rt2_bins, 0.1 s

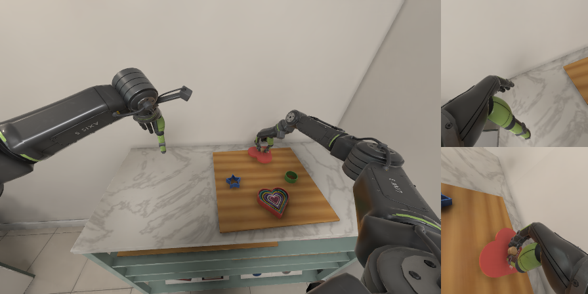R 595 -455 70, 0 0 -100, 85 52 0, 14, tips 15 31 124, 23 59 126, 6 60 125, -10 41 57, -22 41 52. L 569 -11 272, 0 0 -100, -100 0 0, 96, tips 15 12 123, 21 -106 124, 4 -106 125, -13 -107 122, -28 -104 102. Base. Camera 104 -35 582, 72 -29 -63, -37 -93 0

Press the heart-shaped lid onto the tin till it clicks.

0 128 128 134 128 128 115 255 128 128 128 128 128 128 128 128 128 128 128 128 128 128 128 128 128 128 128 128 128 0 128 128 128 128 128 128 128 128 128 128 128 128 128 128 128 128 128 128
